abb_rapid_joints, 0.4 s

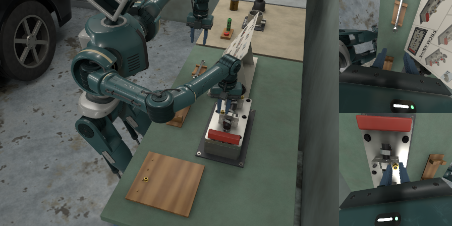R joints 92 23 -84 83 -89 97 135, 507 -84 991, -1 0 -100, -96 -26 1, 19. L joints 140 65 -116 129 -61 94 -30, 314 254 1082, -1 0 -100, 100 0 -1, 47. Torso joints 377. Base. Camera 616 -1061 1823, -24 71 -66, 95 32 0
T_ROB_R: MoveAbsJ [92.0,23.2,-84.3,83.3,-88.7,96.9,134.9], vmax, fine, tool0;
T_ROB_R: g_MoveTo 19.2;
T_ROB_L: MoveAbsJ [140.4,65.4,-115.9,128.7,-61.5,94.2,-30.1], vmax, fine, tool0;
T_ROB_L: g_MoveTo 46.6;
Set_torso [376.9];
Set_base [0.0,0.0,0.0];

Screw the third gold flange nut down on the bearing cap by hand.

T_ROB_R: MoveAbsJ [91.6,23.2,-83.7,83.3,-89.1,97.3,78.9], vmax, fine, tool0;
Set_base [-0.2,-0.1,0.0];
